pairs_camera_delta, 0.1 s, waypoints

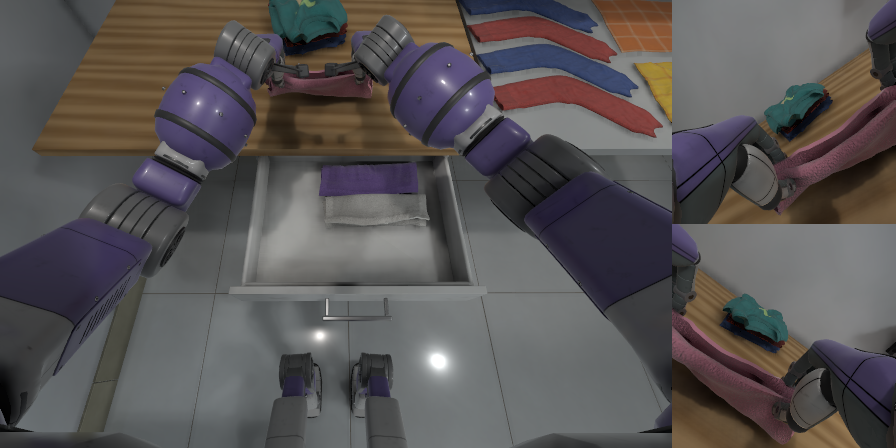R 52 -333 619, -1 14 99, -4 -99 14, 4, tips 17 41 123, 22 60 126, 4 59 125, -13 54 122. L -126 -324 615, -1 14 99, 5 99 -14, 5, tips 17 -40 122, 21 -60 125, 4 -60 124, -13 -55 122. Base. Head 0 66. Camera 1262, 0 -41 -91

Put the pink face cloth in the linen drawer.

R: position x=+1 y=-3 z=-13 rotation rx=-0.7 ry=-0.2 rz=-0.4 grip=-4 thumb thumb_x=+1 thumb_y=+14 thumb_z=-5 index index_x=-1 index_y=-14 index_z=-5 middle middle_x=+0 middle_y=-7 middle_z=-3 ring ring_x=+0 ring_y=+0 ring_z=+0 | L: position x=+0 y=-4 z=-13 rotation rx=-0.3 ry=-0.1 rz=+0.0 grip=-5 thumb thumb_x=+1 thumb_y=-15 thumb_z=-6 index index_x=-1 index_y=+12 index_z=-4 middle middle_x=+0 middle_y=+5 middle_z=-2 ring ring_x=+0 ring_y=+0 ring_z=+0 | head pan=+0.1 tilt=-0.6
